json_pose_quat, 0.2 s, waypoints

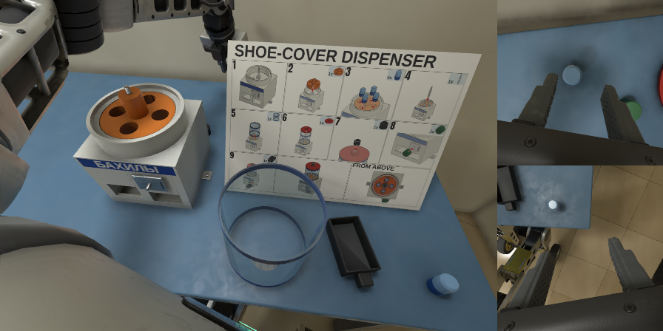R 275 -338 293, 22 14 -97, 53 -85 0, 60. L 661 325 97, 34 -2 -94, -5 -100 0, 48. Base. Head 24 52. Camera 109 31 447, 56 25 -79, 41 -91 0
{"right": {"position": [0.275, -0.338, 0.293], "rotation": [0.037, -0.953, -0.274, -0.126], "gripper": 0.060}, "left": {"position": [0.661, 0.325, 0.097], "rotation": [0.005, 0.984, -0.025, 0.175], "gripper": 0.048}, "base": [0.000, 0.000, 0.000], "head": [0.419, 0.907]}

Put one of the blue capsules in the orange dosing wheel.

{"right": {"position": [0.275, -0.337, 0.293], "rotation": [0.036, -0.952, -0.276, -0.126]}, "left": {"position": [0.670, 0.331, 0.085], "rotation": [0.004, 0.985, -0.023, 0.172]}, "base": [0.000, 0.000, -0.001]}
